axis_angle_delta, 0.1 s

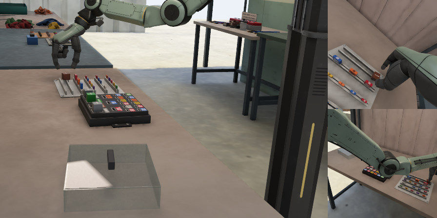R 772 -171 928, 1 1 -100, 90 44 1, 25, tips 19 26 149, 20 87 150, 8 53 89, -13 49 79. Base. Camera 414 1462 1269, -2 -96 -29, -100 1 6

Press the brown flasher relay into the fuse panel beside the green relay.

position: 0.1 -0.2 -0.4; rotation: 0.03 -1.00 0.05 0.6; gripper: 2.5; thumb: 0.0 0.0 0.0; index: 0.0 0.0 0.0; middle: 0.0 0.0 0.0; ring: 0.0 0.0 -0.1
base: 0.0 0.0 0.0
